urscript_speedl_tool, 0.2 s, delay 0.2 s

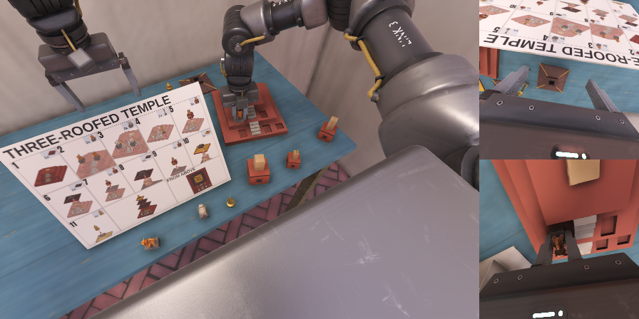R -1 540 509, 0 100 0, 97 0 25, 23. L -289 326 363, 0 100 0, -91 0 -41, 110. Base. Camera 592, 0 85 53, 100 0 0

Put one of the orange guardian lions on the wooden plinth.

speedl(in_tool([0.000, 0.000, 0.004, 0.00, 0.00, 0.00]), a=5) # right
rq_move(178) # right
speedl(in_tool([0.000, 0.000, 0.000, 0.00, 0.00, 0.00]), a=5) # left
rq_move(0) # left
set_base([0.000, 0.000, 0.00])
